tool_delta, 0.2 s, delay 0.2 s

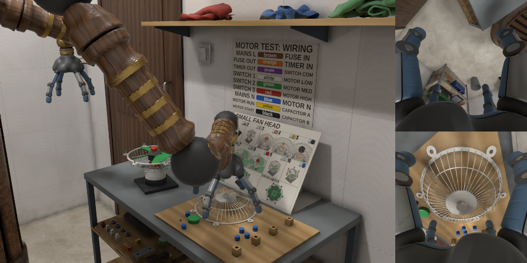R 90 597 1156, 0 100 0, 82 0 -57, 195, tips 0 -125 170, 125 0 169, 0 125 170, -125 0 169. L -573 310 1639, 0 100 0, 77 0 -64, 195, tips 0 110 179, 110 0 179, 0 -110 179, -110 0 179. Base. Camera 634, 0 28 96, 100 1 0

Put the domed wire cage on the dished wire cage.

R500500505500500500500t500500499i500500500m500500500r500500500 L500500500500500500500 B500500500
